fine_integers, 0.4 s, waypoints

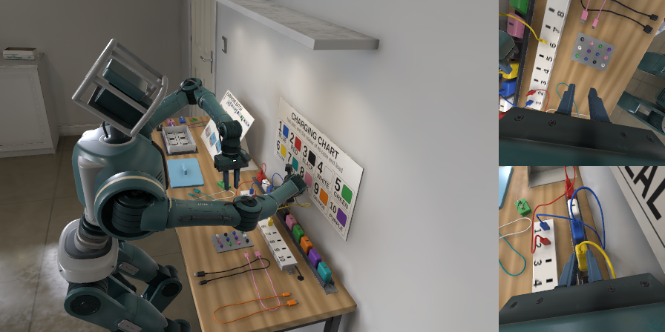R 609 92 70, 6 69 -72, 100 0 8, 17. L 391 39 184, 2 -12 -99, -99 -14 0, 26. Base. Camera 56 -1061 910, 30 82 -49, 95 -30 6
60914,9182,7006,-17698,-18252,-8001,1741,39056,3945,18360,23157,-20030,1383,2571,0,0,0

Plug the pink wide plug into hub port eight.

60882,9276,7249,-17729,-18316,-7971,2121,39062,3935,18386,23155,-20028,1377,2571,2,-7,-4
